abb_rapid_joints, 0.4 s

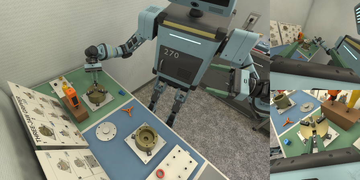R joints 3 34 29 106 78 -84 127, 400 -429 99, 55 54 -64, 71 -71 1, 14. L joints 32 48 6 130 -58 64 -16, 340 187 419, 16 -99 -7, -96 -17 23, 110. Torso joints 510. Base. Camera 854 134 771, -60 -33 -73, -53 84 5
T_ROB_R: MoveAbsJ [3.3,34.0,29.2,105.9,77.7,-84.0,126.7], vmax, fine, tool0;
T_ROB_R: g_MoveTo 14.3;
T_ROB_L: MoveAbsJ [32.1,47.6,6.3,129.5,-58.2,64.0,-16.2], vmax, fine, tool0;
T_ROB_L: g_MoveTo 110.0;
Set_torso [509.6];
Set_base [0.0,0.0,0.0];

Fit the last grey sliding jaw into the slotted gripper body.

T_ROB_R: MoveAbsJ [4.5,33.7,27.6,106.0,77.0,-83.6,127.6], vmax, fine, tool0;
T_ROB_R: g_MoveTo 0.3;
T_ROB_L: MoveAbsJ [31.9,47.6,6.5,129.5,-58.1,64.1,-16.3], vmax, fine, tool0;
Set_base [-0.1,0.1,0.0];
